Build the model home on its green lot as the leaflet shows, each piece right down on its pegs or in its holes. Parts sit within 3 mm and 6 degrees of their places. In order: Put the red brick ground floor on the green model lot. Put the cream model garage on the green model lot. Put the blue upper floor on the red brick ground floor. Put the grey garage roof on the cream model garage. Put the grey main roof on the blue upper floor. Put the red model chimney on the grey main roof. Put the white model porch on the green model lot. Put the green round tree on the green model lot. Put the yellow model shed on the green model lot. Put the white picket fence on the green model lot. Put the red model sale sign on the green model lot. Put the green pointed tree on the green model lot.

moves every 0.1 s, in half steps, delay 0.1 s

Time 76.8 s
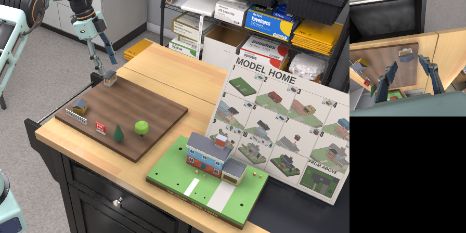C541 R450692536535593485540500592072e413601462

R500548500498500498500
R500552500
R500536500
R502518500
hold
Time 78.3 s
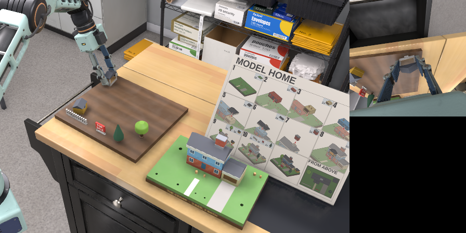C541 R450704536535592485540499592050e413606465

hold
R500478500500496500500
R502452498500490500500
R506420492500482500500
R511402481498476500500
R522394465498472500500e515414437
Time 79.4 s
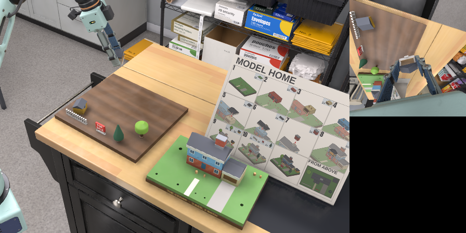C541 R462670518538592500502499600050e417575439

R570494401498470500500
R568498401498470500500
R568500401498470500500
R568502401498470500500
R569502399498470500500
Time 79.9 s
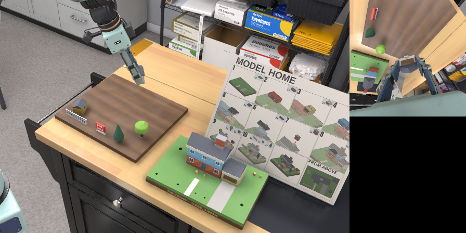C541 R481668490536593510473500596050e419562416

R568500401498470500500
R569500399498470500500
R569500399498468498500e513492439
R570500401498468498500
R570500401498470500500
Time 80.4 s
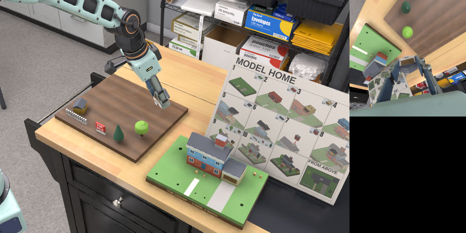C541 R499669463532593520447500585050e421558399

R570500401500470500500
R570502401500468500500
R569508399498468500500
R568518401498468500500
R562536409500468500500
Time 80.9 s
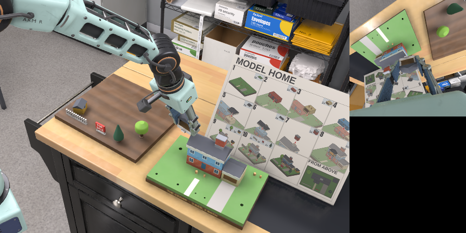C541 R518670436525593528425500566050e430560385

R554554421500470498500e567542437
R534572452500480498500
R513582479498490498500
R502576498
R500568502
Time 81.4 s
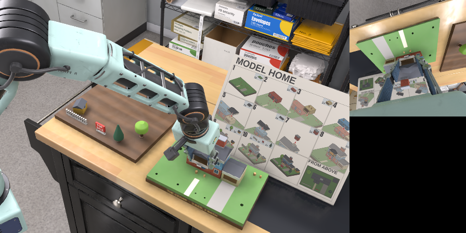C541 R528687422519593532414500551050e446570372

R498550500
R498532500500500500500
R500516500
hold
hold
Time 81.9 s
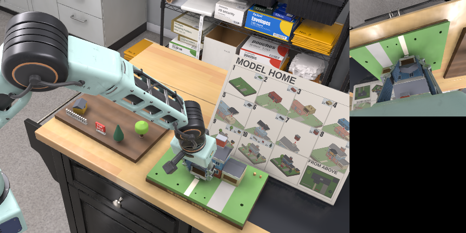C541 R528697422519593532414500551050e452574371

hold
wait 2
R500500504
R502502510502500502500
R504504510
R502504506
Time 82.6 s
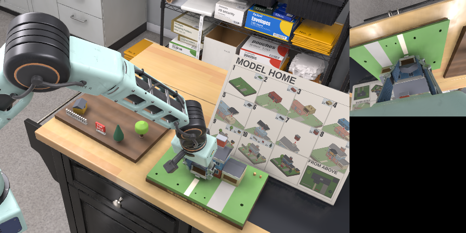C541 R528697423519593533414499551050e453575372

R500504502
R500506500
R500508500
R500508500
R500508500
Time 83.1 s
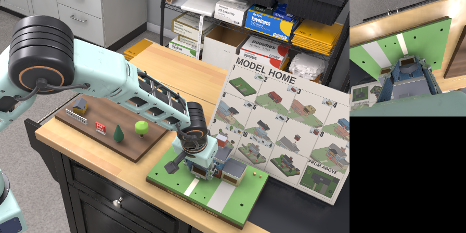C541 R528699424518593533414499551050e454576372

R500508500
R500508498
hold
hold
R500502500498500500516
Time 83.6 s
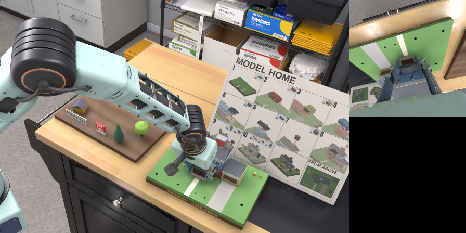C541 R528700424519592533414499551050e455577372

hold
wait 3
R500500500
hold
hold
R500478500
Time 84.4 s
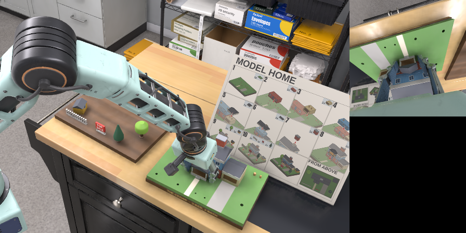C541 R528701424519593532414500551066e455577372

R500450500500500500496
R500416500
R494400502500502502500
R481406517500514504500
R465428534498530506500
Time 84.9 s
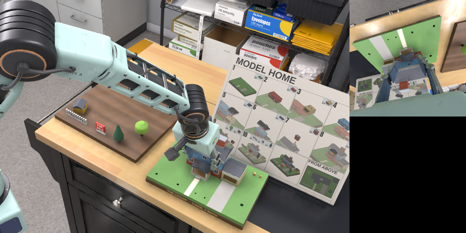C541 R528684424519593532414500552062e446570373

R441452559494542506500
R419472576494550508500
R410486584496554506500
R410494582496556504500
R410504584498556502500
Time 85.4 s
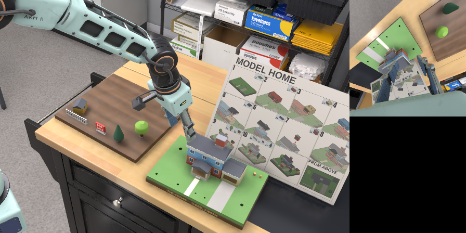C541 R511672440524595520441498581062e428559389

R412512584498556502500
R419526578500552500500
R429540567500548498500
R448550548500542498500
R467552532502534498500
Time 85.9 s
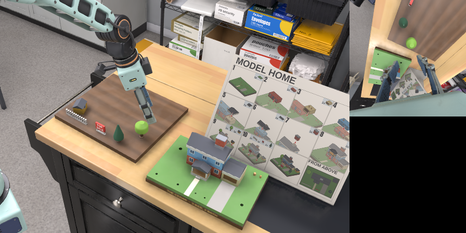C541 R489677461531595505486500599062e419558404

R483544517502524498500
R494532506502514498500
R498518500502508500500
hold
hold
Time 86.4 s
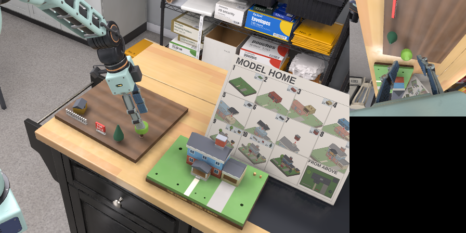C541 R484687465533594499506499600062e422562413

hold
R502516502498500500500
R504534502498500502500
R502546502
R502544500
